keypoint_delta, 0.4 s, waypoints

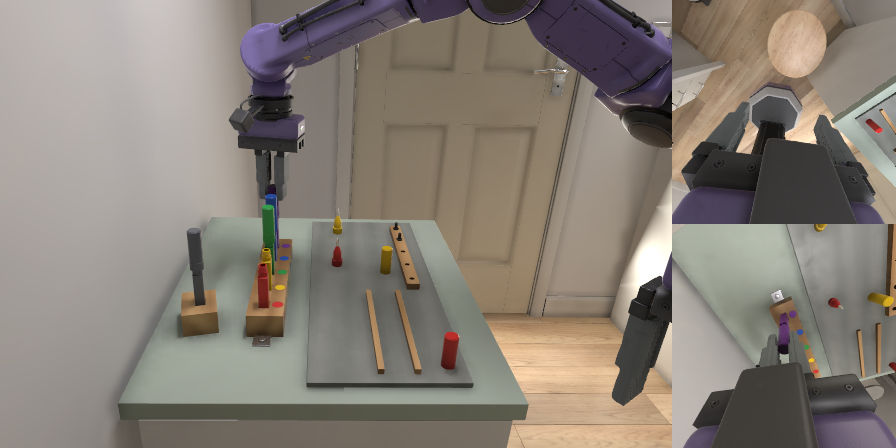R -95 287 786, 0 100 0, 98 0 -19, 17. L 258 256 259, 0 100 0, -58 0 82, 94. Camera 421, 1 40 92, 100 -3 0

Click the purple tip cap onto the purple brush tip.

R500515500517501497485500503 L499501500501499500501499500
